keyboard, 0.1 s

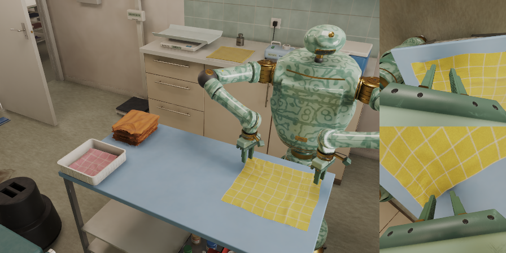R 253 942 1243, 1 100 0, -76 1 -65, 35. L 537 942 1089, 0 100 1, -75 1 -66, 34. Base. Camera 1001, -1 52 85, 100 2 0

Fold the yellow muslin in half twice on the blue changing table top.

R> a5 s9 q3 L> a5 s10 q3
